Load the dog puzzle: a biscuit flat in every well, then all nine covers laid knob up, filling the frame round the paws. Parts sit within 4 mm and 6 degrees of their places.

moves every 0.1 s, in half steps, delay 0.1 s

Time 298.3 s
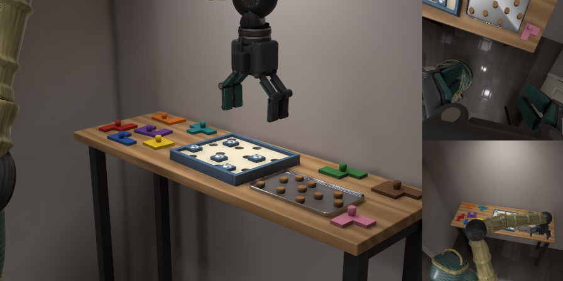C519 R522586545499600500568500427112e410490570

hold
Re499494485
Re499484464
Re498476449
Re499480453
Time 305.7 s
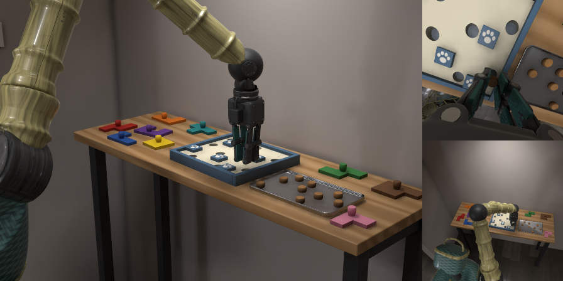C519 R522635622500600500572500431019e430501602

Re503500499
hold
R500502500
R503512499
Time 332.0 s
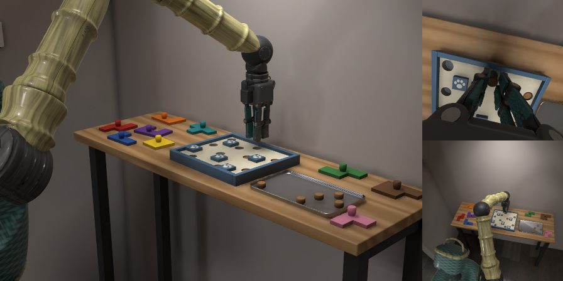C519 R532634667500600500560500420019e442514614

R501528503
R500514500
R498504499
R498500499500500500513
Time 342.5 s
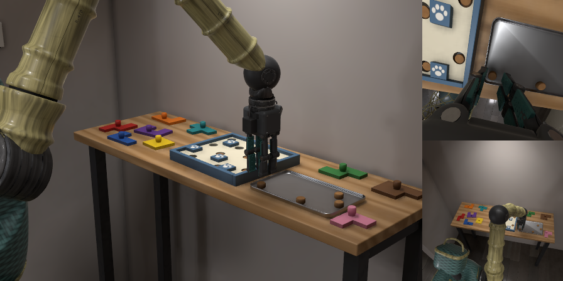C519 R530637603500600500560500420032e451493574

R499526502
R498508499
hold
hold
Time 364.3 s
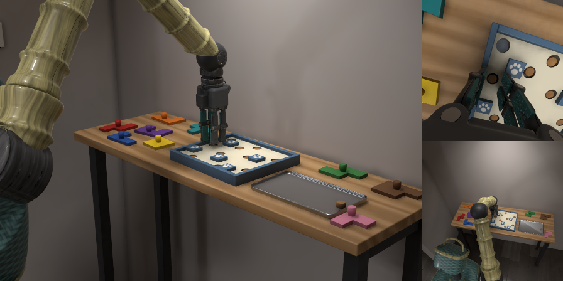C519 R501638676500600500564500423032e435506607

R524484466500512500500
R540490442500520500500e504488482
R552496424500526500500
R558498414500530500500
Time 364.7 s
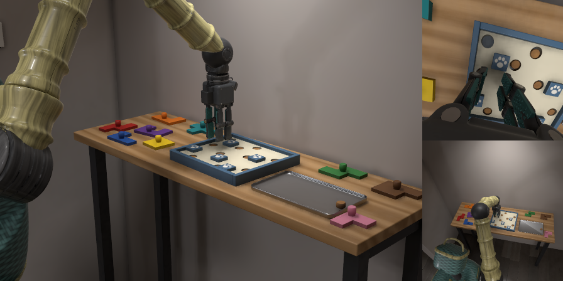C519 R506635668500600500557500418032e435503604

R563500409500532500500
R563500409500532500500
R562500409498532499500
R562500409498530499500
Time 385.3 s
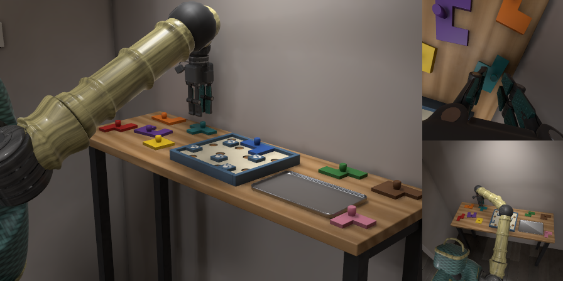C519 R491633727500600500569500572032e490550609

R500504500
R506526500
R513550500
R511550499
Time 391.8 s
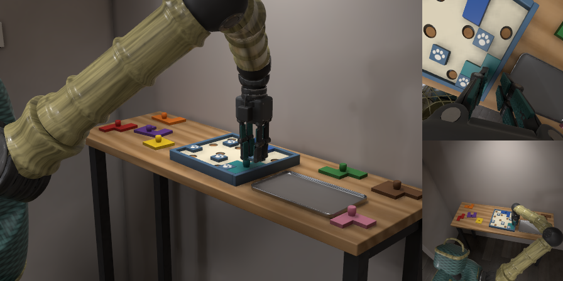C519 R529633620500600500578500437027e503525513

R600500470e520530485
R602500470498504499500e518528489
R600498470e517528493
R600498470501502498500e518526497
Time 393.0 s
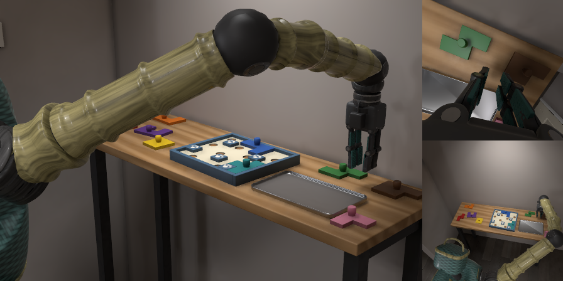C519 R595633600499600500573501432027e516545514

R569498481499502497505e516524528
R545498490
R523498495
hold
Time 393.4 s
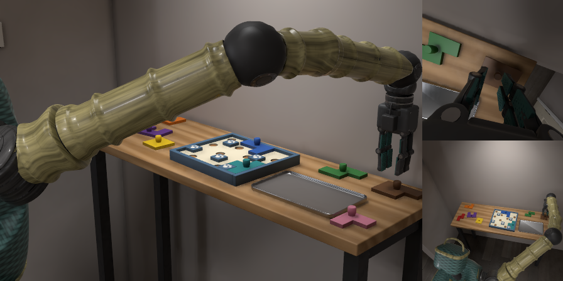C519 R610633595499600500572501430032e519551520

R500498500
R499498502
hold
hold
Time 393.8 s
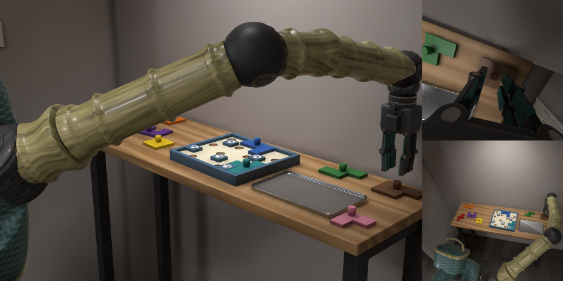C519 R612633595500600500572500430032e520551520

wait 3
R497498501
hold
hold
R499524496
R501550492
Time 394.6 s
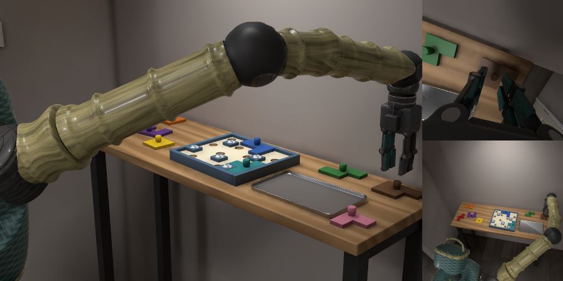C519 R611633595500600500572500430032e520551520

R502548492
R501528498
R497510501
R496504501500500500480
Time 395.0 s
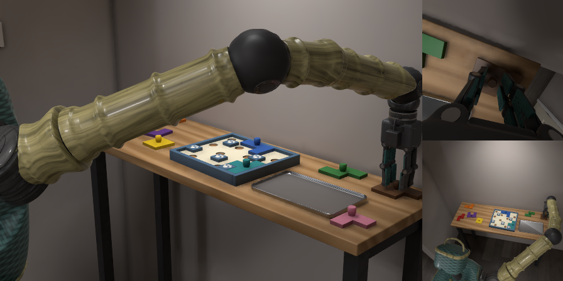C519 R612642594500600500572500430032e521554520

hold
hold
hold
hold
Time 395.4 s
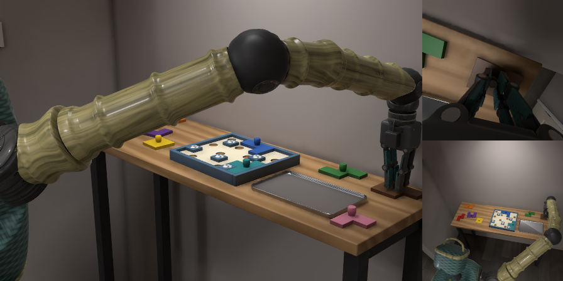C519 R612643594500600500572500430016e521554520

R497490501501500498495
R497476501
R492454504500504500500e493486496
R484440511500510500500e490478499
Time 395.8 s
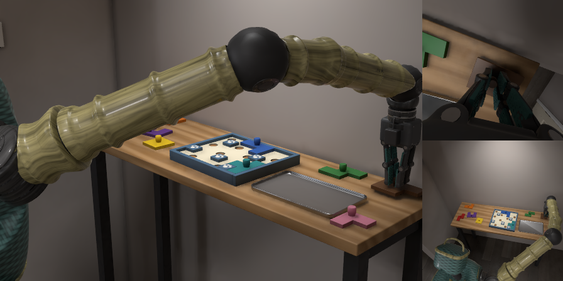C519 R612640594500600500572500430015e520553519

R464442526500522500500e483464501
R443450540500536500500e477452505
R423468555500548500500e475448513
R412486562499554502500e473450518
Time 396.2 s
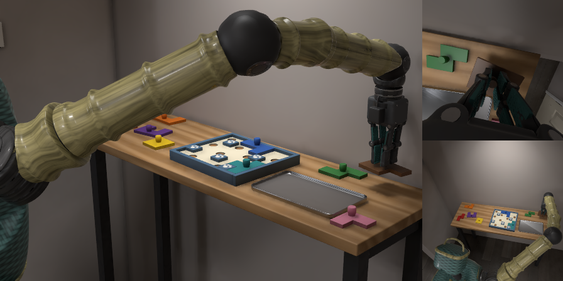C519 R603628600501600500556500417015e517545519

R407496566499558502500e472450527
R407498566499560502500e471450530
R407498564502558501500
R407498564502558501500
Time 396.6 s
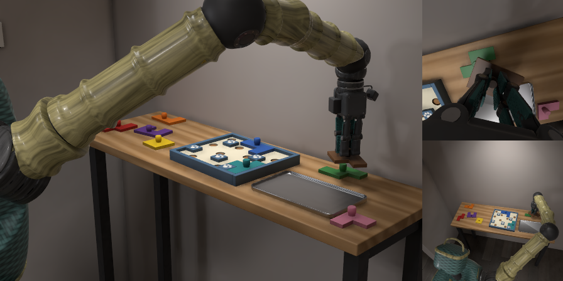C519 R583628615500600500515499401015e511534525

R407498566502558501500e460448550
R409496567500558500500e459452554
R409498565500560500500e455452559
R407498564501560503500
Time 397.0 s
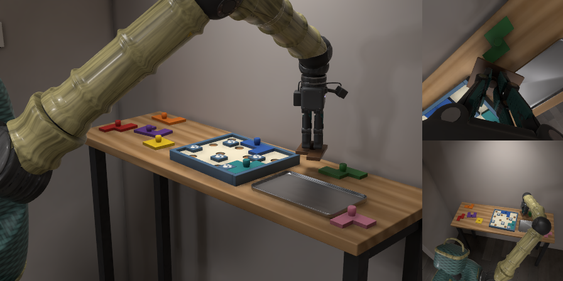C519 R563628629501600499471500404015e502523535

R412498562501554503500
R423498555502548501500e454464557
R445498539502536501500e466476539
R467498523500522500500e479486525
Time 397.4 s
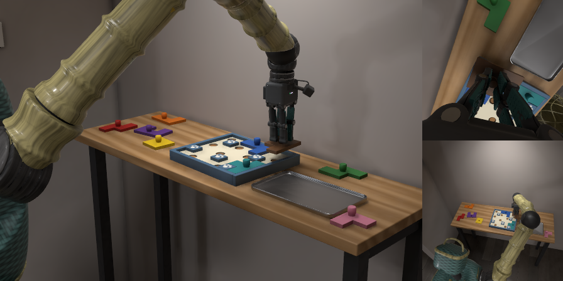C519 R545628642500600500437500423015e491513549

R486500512500510500500e492494512
R494500504e497500501
Re501500498
hold
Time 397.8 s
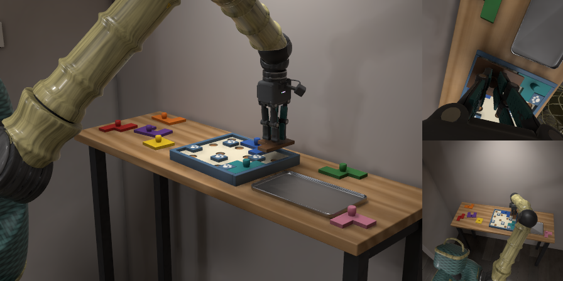C519 R542628644500600500432500427015e488511553

R500502500
R497518501
R494532504500498500500
R497532503
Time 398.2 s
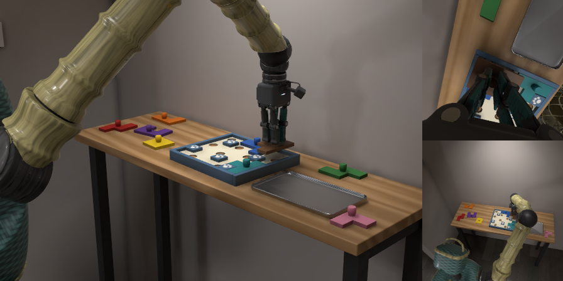C519 R542630644500600500432500427015e489511553

R499524502
R498516499
R498514499
R499514502
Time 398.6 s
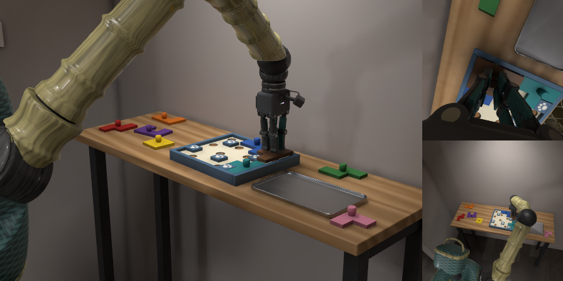C519 R542636644500600500432500427015e490513556

R499514502
R500508500
hold
hold
R498502499500500500512
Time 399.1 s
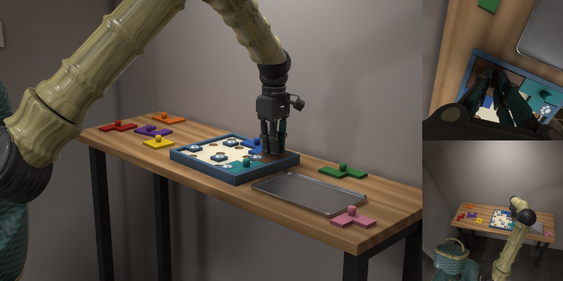C519 R542638644500600500432500427015e490514557

hold
hold
hold
hold
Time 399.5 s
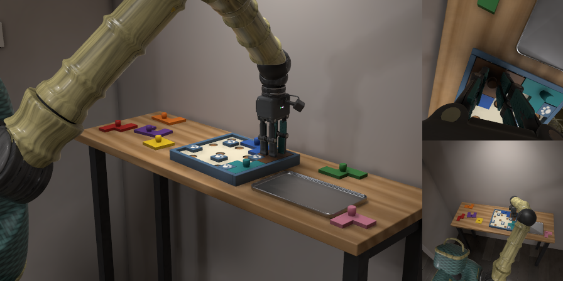C519 R542638644500600500432500427027e490514557

R500490500
R500482500500500500505
R500474500e497496489
R498474499
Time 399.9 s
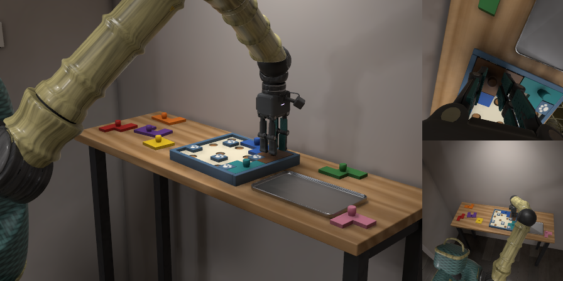C519 R542636644500600500432500426032e490513556

R503484490500496500500
R510492476500488500500
R519498454500476500500
R527500431500468500500e526510427
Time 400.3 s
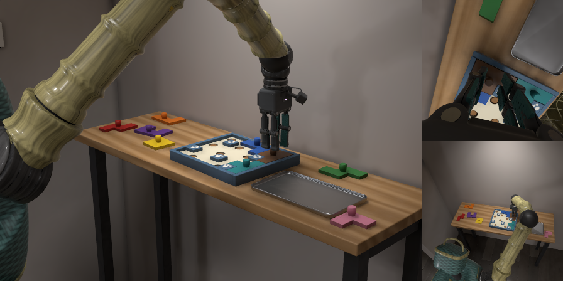C519 R543632640500600500437500422032e490512552

R532500414500460500500e530516409
R539500407500456500500e529520400
R537502405498454499500e527526399
R537500405498454499500
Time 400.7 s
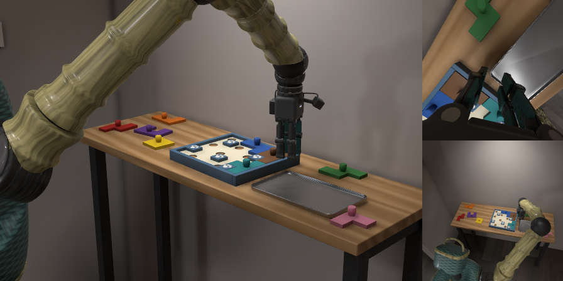C519 R551633622500600501464501407032e496516533

R537500405497454501500
R537498405497454501500e517534403
R540500404498452499500e515540397
R541500402500452500500e509542402
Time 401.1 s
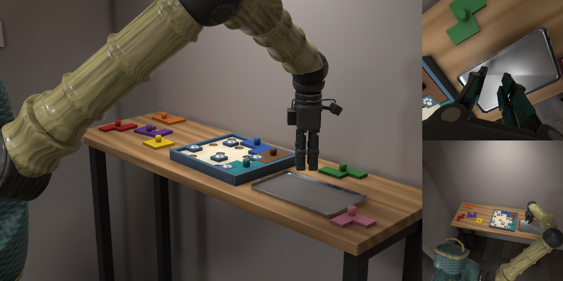C519 R559632601500600500499500400032e500522511

R540500404498454499500e505542409
R537498405498454499500e501544412
R538498403498454499500e499546413
R540498404498454499500e497548419
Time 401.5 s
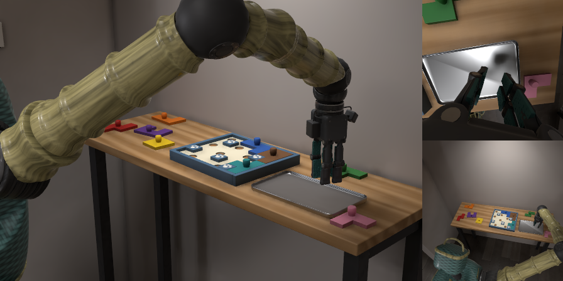C519 R568633579500600501534501406032e501532489

R535500413498458499500e496546429
R529500425498464499500e492532447
R522498446498474499500e484482492
R513496466496484499500e475440530
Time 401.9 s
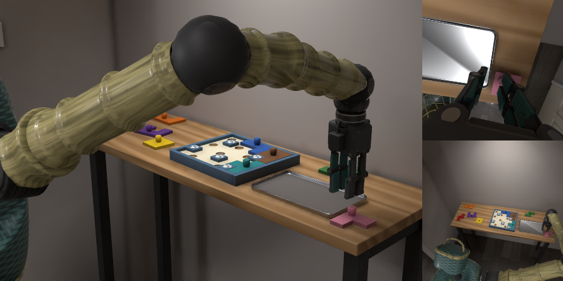C519 R575633561499600501560502420032e500542473

R504494489496492499500e481450532
R496492499e493482515
hold
hold
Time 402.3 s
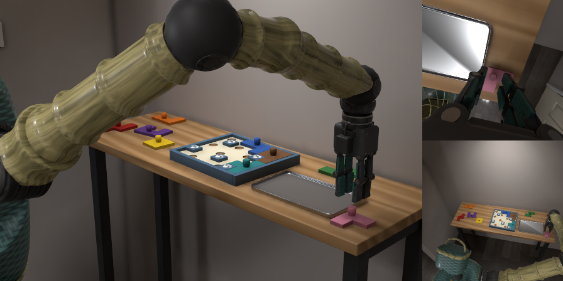C519 R577633558500600500564500423032e496533478

hold
hold
R506506496
R506508496
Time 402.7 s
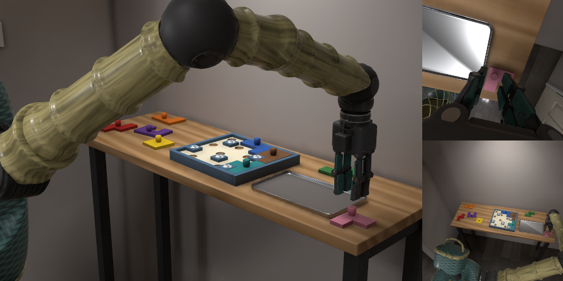C519 R576632558500600500564500423032e496534478

hold
R497498501
hold
hold
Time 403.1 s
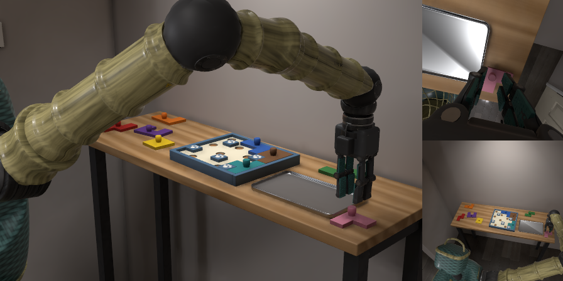C519 R577633558500600500564500423032e497534478

hold
hold
hold
hold
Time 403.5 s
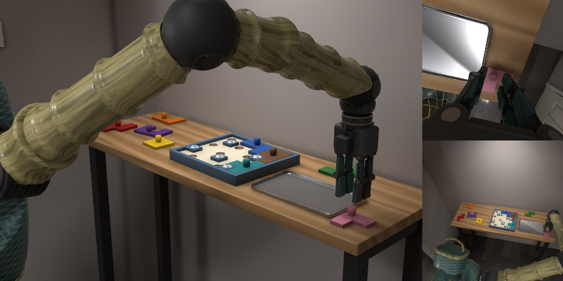C519 R577633558500600500564500423032e497534478

hold
hold
R496522499
R497546495
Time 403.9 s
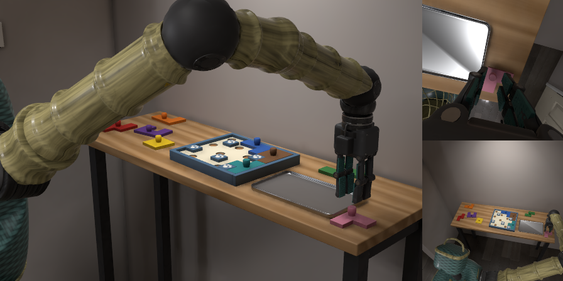C519 R577634558500600500564500423032e497534478

R499546496
R500526500e508514494
R497512503e506510496
R495504503
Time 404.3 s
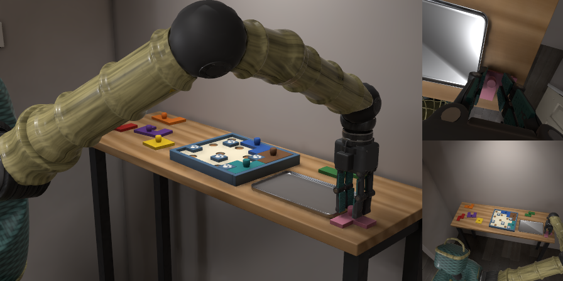C519 R577642557500600500564500423032e499537478

R497500501
hold
R499498502500500500480
hold
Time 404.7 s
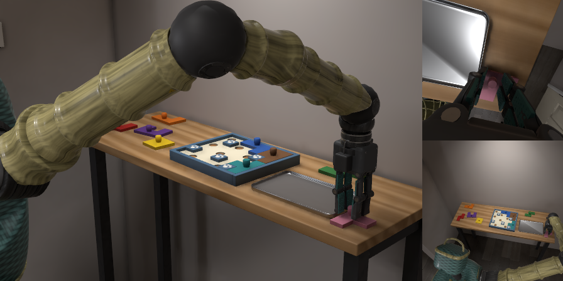C519 R577643557500600500564500423032e499537478

hold
hold
R498498499501500498494
R498490499
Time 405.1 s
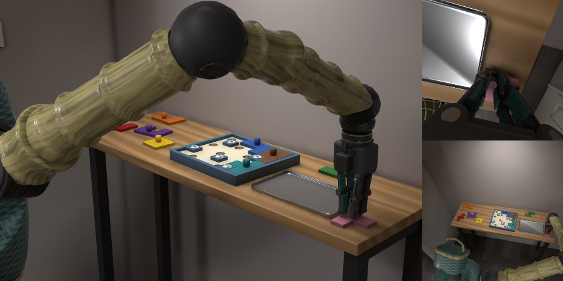C519 R577643557500600500564500423015e499537478

R497478501500500500500
R496458507
R490444518e487480502
R479442539
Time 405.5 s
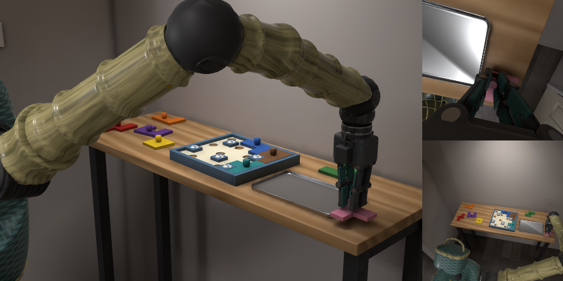C519 R577637558500600500564500423015e498535478

R469454561
R461472582e501470549
R452486596e507476555
R451496600e507476561
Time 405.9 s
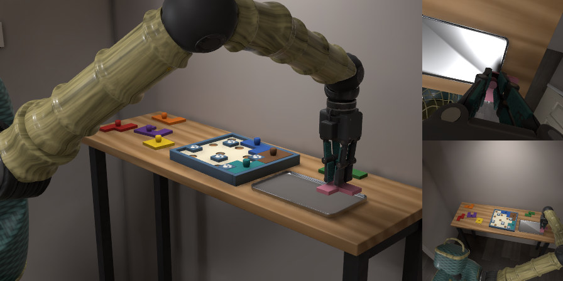C519 R570628573500600499564499423015e496529485

R453500598e507478568
R452500600e505478569
R450498601e504480571
R448498601e504480573
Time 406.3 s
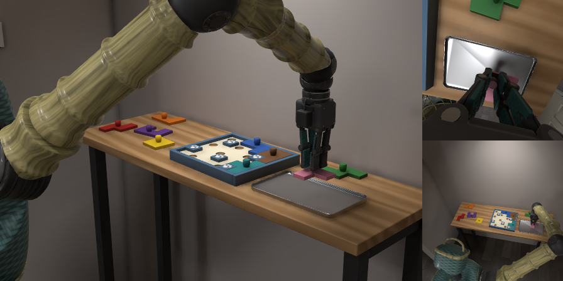C519 R559628594500600499564499423015e498523500

R451498600e500482576
R452498600e500484578
R452498600e497486579
R450498601e494488582
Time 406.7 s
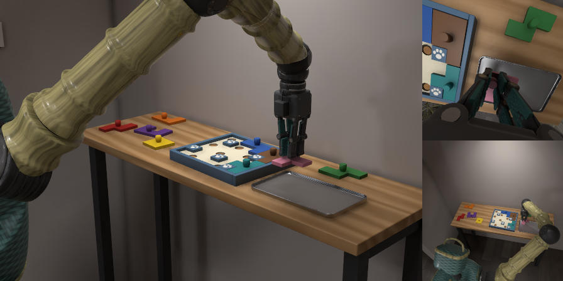C519 R549628616500600499564499423015e498519517

R450500601e492490582
R452498600e492492582
R452498600e490494583
R452500600e488498582
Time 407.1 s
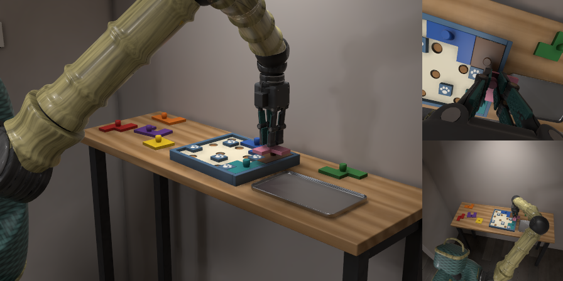C519 R538628638500600499564500423015e496516536

R452498600e486500582
R451498600e483502583
R451498600e481506582
R452498600e480508582
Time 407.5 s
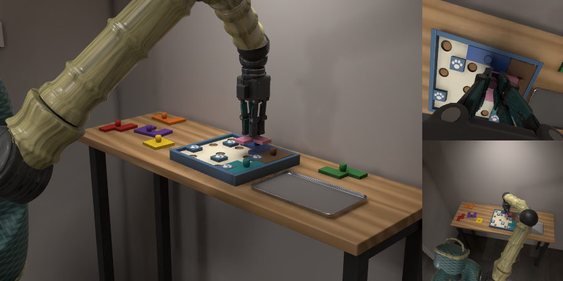C519 R528628660500600499564500423015e493516555

R453500598e478510581
R457500593e477512577
R461498582e478514567
R472498560e485510546
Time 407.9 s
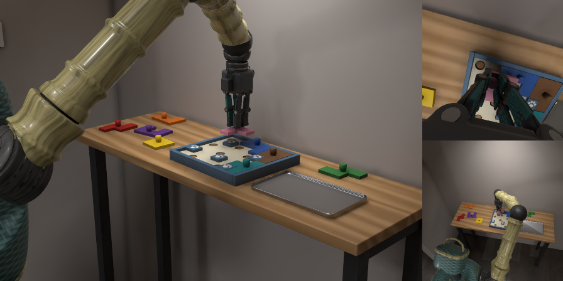C519 R518628681500600499564500423015e488519574

R484498537e491506527
R492498516e496502511
hold
hold
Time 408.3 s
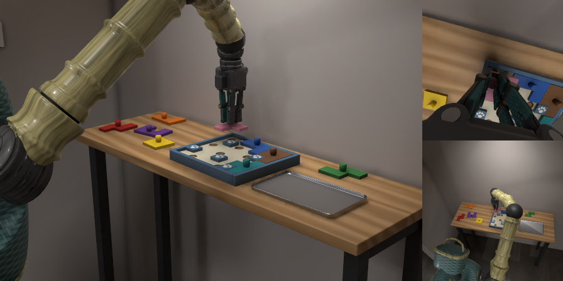C519 R515628688500600500564500423015e486520581

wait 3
R497496501
hold
R497496501
R498498499
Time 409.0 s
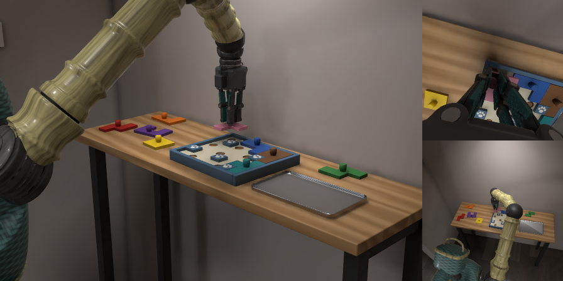C519 R514628688500600500564500423015e486520581

hold
hold
R503518499
R503536497500502500500
R503538497
